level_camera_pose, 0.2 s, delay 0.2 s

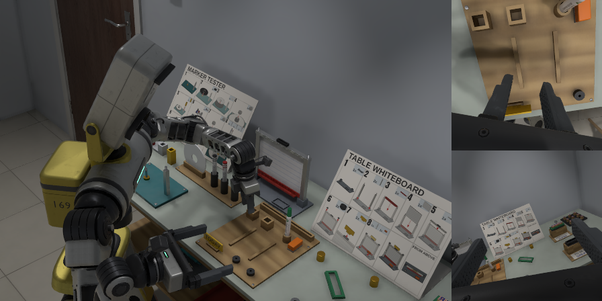R -8 830 890, 88 7 47, 46 9 -88, 110. L 95 1162 1449, 12 99 4, 35 0 -94, 36. Base. Camera 1310, 1 55 83, 100 -2 0
R498708473588507547546509412110 L524791612512599504535500406036 B500500500

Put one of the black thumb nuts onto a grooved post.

L517807595503600502559500419036
